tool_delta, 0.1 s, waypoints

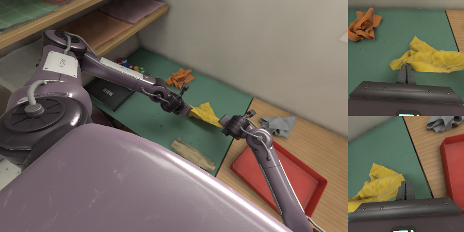R 267 630 306, 21 88 43, 67 19 -72, 2. L 65 628 422, 38 82 43, 75 0 -66, 2. Base. Head 35 59. Camera 749, 0 86 51, 100 0 0

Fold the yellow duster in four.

R507499480506510509502 L512499485500508501501 B500500500
